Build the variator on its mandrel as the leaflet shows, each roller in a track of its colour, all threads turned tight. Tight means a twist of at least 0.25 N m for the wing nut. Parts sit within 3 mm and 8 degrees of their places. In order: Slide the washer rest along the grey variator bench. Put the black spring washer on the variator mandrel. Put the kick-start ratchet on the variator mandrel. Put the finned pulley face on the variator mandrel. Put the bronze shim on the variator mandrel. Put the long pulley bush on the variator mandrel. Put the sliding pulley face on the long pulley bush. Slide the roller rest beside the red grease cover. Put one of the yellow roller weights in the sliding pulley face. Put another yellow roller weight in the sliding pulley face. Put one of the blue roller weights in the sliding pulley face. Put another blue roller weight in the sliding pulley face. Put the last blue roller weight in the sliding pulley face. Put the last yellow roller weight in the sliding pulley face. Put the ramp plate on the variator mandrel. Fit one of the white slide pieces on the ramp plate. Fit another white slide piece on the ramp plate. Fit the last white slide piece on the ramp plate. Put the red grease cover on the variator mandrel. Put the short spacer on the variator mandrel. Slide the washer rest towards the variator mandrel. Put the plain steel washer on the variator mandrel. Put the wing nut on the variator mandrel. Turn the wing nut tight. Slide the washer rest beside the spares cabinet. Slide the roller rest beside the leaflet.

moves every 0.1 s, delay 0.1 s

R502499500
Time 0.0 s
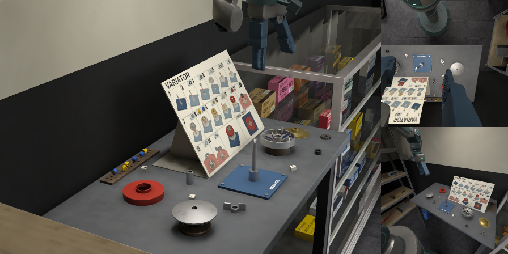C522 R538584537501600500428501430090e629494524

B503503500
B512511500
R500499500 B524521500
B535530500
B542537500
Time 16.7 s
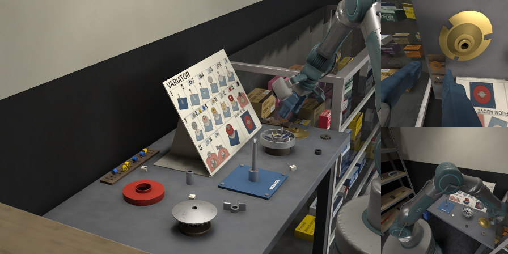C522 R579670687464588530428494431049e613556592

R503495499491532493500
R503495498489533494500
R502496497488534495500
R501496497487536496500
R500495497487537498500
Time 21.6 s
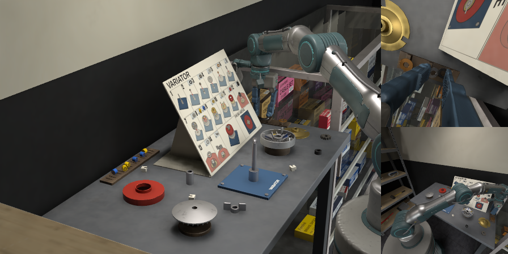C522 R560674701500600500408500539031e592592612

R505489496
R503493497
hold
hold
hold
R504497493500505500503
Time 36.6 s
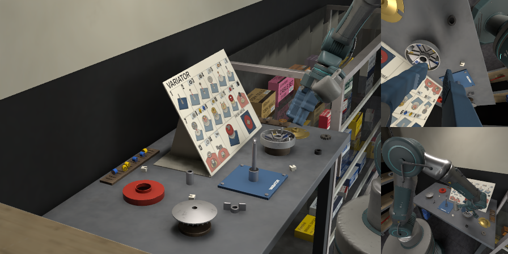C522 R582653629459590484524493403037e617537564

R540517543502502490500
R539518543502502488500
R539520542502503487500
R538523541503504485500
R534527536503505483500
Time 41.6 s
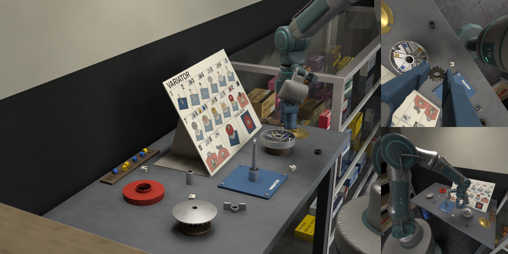C522 R569650611502600491508491401032e608533549

R463482458
R463485457
R464488457
R466491460
R471495467
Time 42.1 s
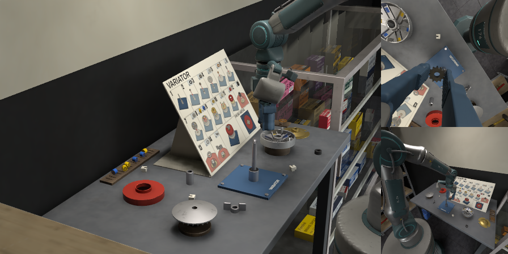C522 R549642588502600491508491401032e607530537

R479498476
R488499486
R496499494499500501500
hold
hold
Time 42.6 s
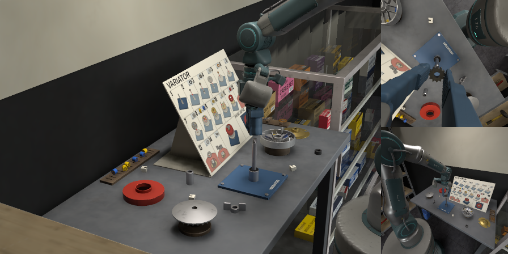C522 R542642581501599490508490401032e606530536

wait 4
R501498501
R502498501
hold
hold
hold
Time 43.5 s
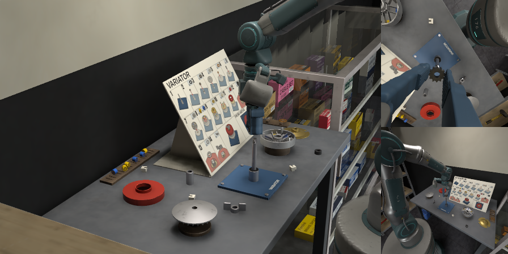C522 R543641582501599490508490401032e606530536

R501505500500501500500
R502511500500502500500
R502513500500502500500
R501511500
R501511500
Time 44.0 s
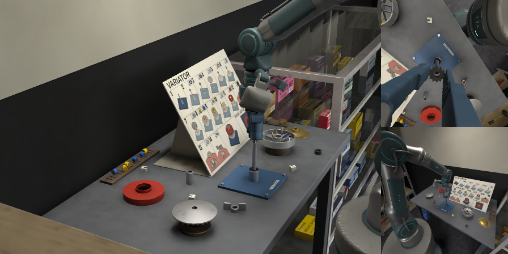C522 R543646582501599490506490401032e605531537

R501514500
R501521500
R501528500
R500532499
R500533499
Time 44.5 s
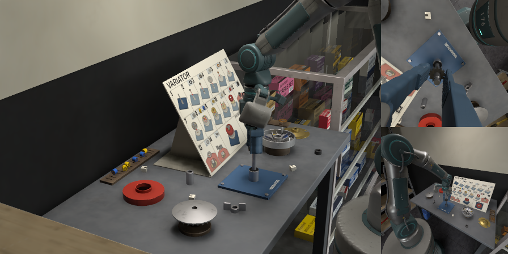C522 R543657582502599490506490401032e600532541

R501528499
R501521499
R501513500
R501508500
hold
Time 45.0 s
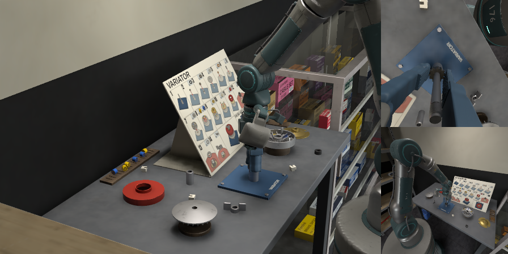C522 R543669582501599490506490401032e593535547

hold
R501500499500500500510
R501500499500500500506
hold
hold
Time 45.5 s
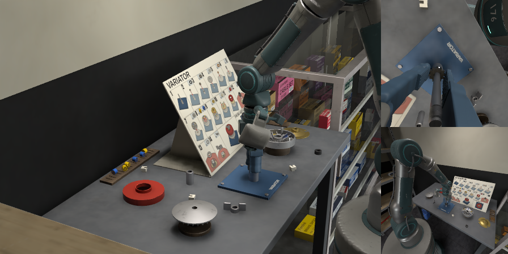C522 R543670582501599490506490401036e593535547

hold
hold
R501491499
R501482499
R501469499
R501460499
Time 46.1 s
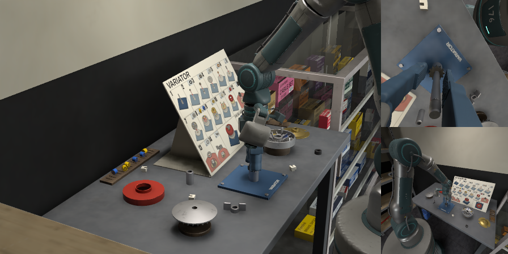C522 R543667582501599490506490401038e595535545

R500454499
R500455498
R499462494499493497500
R497471489499486493500
R494483483499479490500
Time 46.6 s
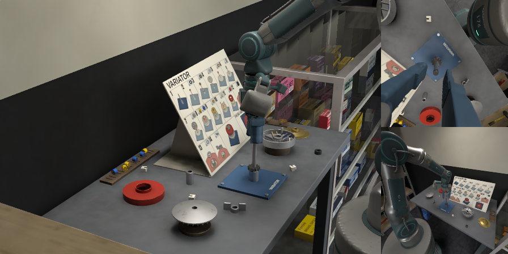C522 R543646581502599490509490401038e604531537

R493493480499475489500
R493499479499473488500
R494500479499473487500
R494500479499473487500
R493500480498473487500
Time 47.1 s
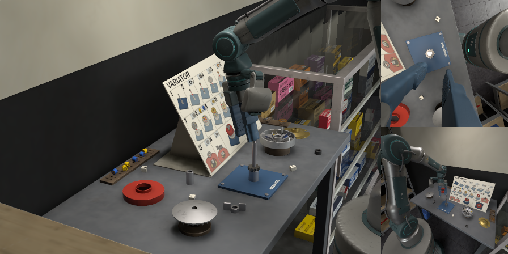C522 R539642570528596496551481416038e594533536

R493500480499474486500
R493501480500474486500
R493501480500474486500
R493501481500474486500
R493502481500475486500
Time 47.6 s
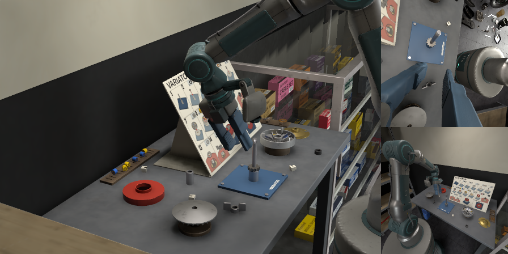C522 R535642561547587511576466445038e583536533

R493502481501475486500
R492502481501475485500
R491503480502475485500
R491504481502475485500
R491504481503475485500
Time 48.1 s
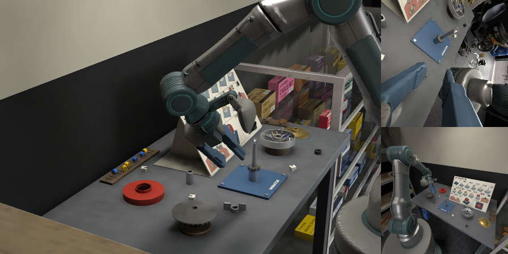C522 R530644551558573537581445481038e570542525

R491504481504476484500
R490505480505476484500
R489505480505476484500
R489505480506476484500
R489506479507477484500
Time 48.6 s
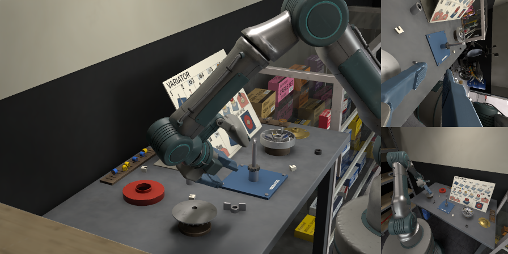C522 R524647541553553566563423510038e560550511

R488507479508477484500
R488508479508478484500
R488509479508479485500
R491507483508483488500
R494505488506488492500
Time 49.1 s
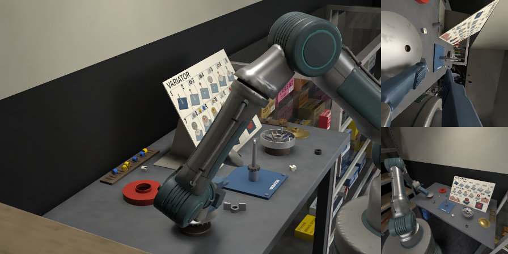C522 R516652529531527591529406518038e552562493

R498502495503494496500
R500500499
hold
hold
R509502501500500500483
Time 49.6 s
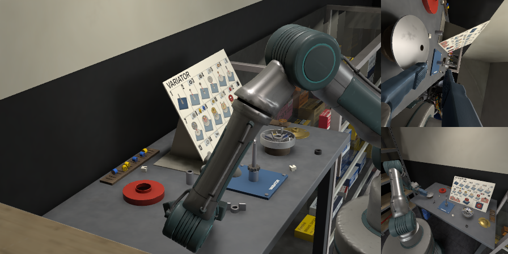C522 R514653527525522594522404516038e552564491

R516506503
R522511505
R523517507500500501500
R518523508
R509525509
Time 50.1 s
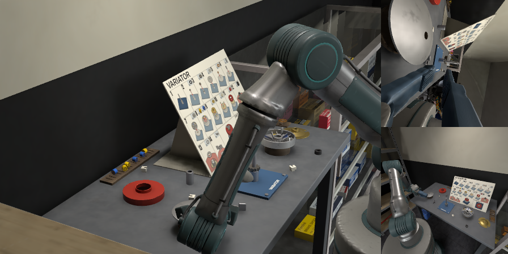C522 R522658529525521595522404516021e552563490

R501523511
R496518512499500500500
R494510512
R493503510
R496500506
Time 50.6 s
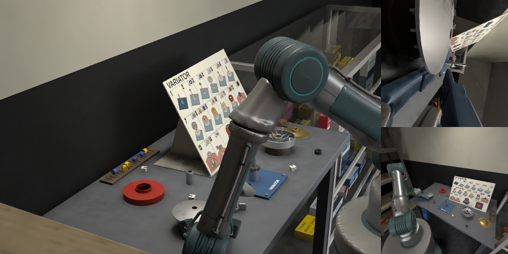C522 R522668535525522594522404516021e546570491

R499499502
hold
hold
R497498501
R492499502
R490499502
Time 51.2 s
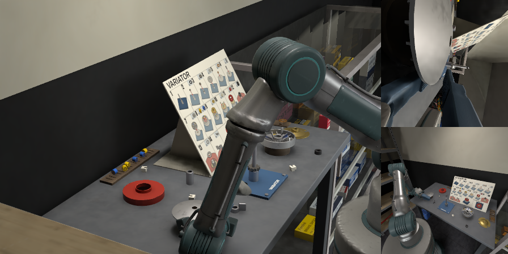C522 R520668536525522594522404516021e546570492

R491499502
R493499502
R494499502
hold
R500499501
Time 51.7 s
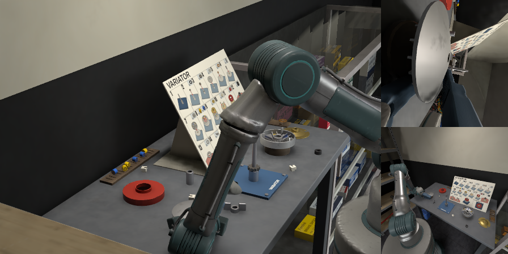C522 R515669537525522594522404516021e544572493

hold
hold
R501499500501500500479
hold
hold
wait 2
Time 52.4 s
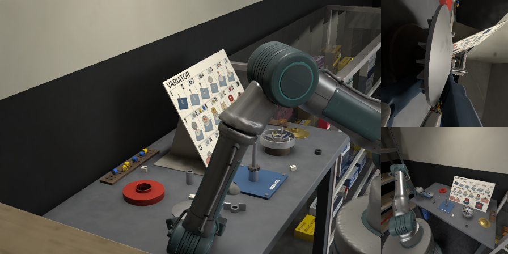C522 R515669538525521595522404516014e543572493

hold
R501495500
R501488500
R502481501
R504476502
R509473508500502501500
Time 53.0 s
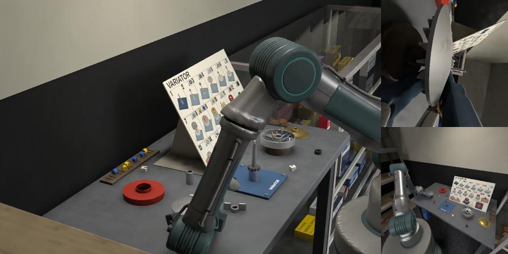C522 R515665538525521595522404516014e545570494

R516472518500504501500
R523472527500507501500
R527472531500508500500
R528473531500508500500
R528475532501508500500
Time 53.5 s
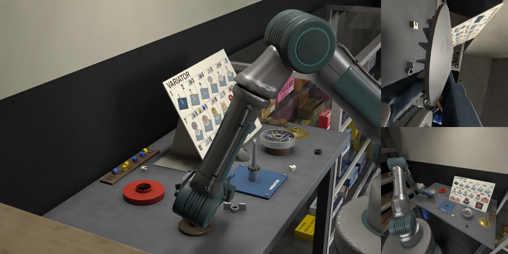C522 R524651548532522592524404515014e553558503

R529476533501508501500
R529477533501508500500
R530480534500508500500
R530485535500508500500
R531491536500509501500
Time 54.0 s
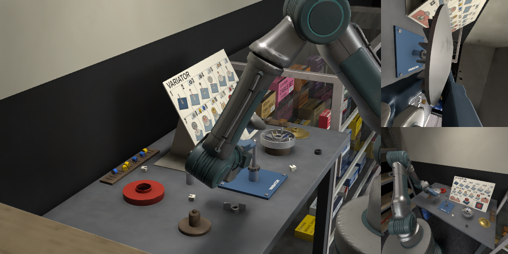C522 R538640565545522587525404511014e563547515

R532497536501509500500
R531503535501508500500
R529507533500508500500
R524508527500507500500
R518507520500504500500
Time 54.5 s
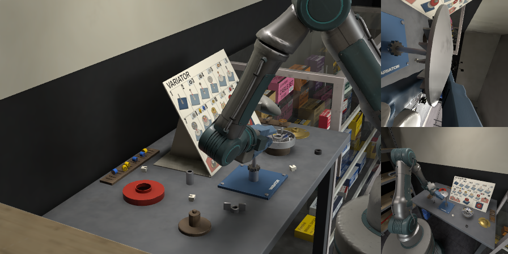C522 R554640583558521579527404507014e566545527

R510504511500502501500
R505501504500501501500
hold
hold
R501503500502500499500
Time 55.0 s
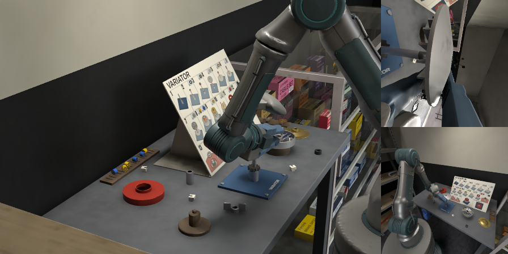C522 R559642588561521576527404505014e566545532

R501507500504500499500
R501509500504500499500
R501508500
hold
R501501500
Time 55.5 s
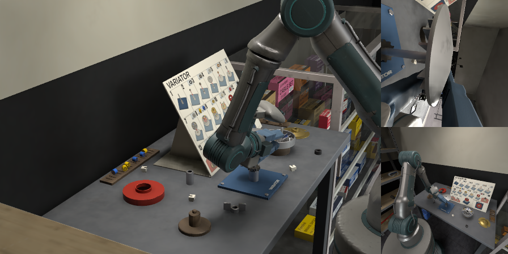C522 R559646588562517577525403501014e560549532

hold
hold
R502499500
R502501500
R502503500
R501504500
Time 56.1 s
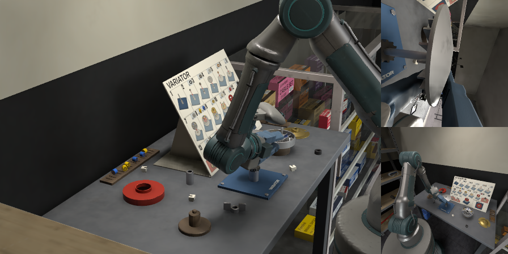C522 R559647588562517577525403501014e560550532

hold
hold
hold
hold
R502506500
R502514500
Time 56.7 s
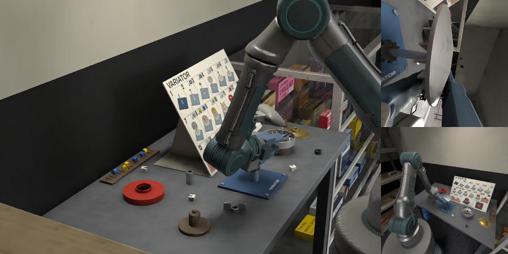C522 R559648588562517577525403501014e559550532

R501520500
R501523500
R501524500
R501524500
R502521500
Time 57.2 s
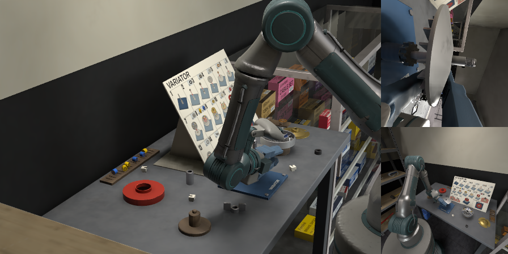C522 R559658588562517577525403501014e551558534

R502518500
R501513500
R501508500
R501503500
hold
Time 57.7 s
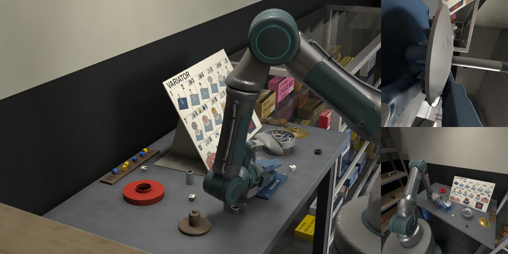C522 R559667588562517577525403501014e545565535

hold
R501499500500500500510
R502499500500500500508
hold
hold
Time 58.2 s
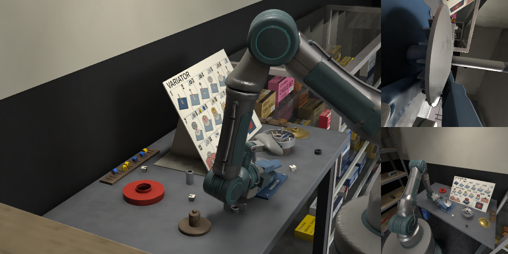C522 R559667588562517577525403501017e545565535

hold
hold
R507499495
R513497490
R521495484
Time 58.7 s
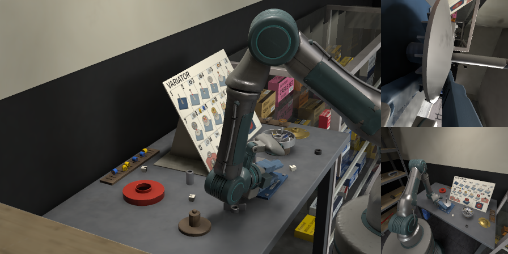C522 R561667587562517577525403501022e545564534

R525490481
R523476484
R521461486497498499500
R508464496500503508500
R502476501503512515500
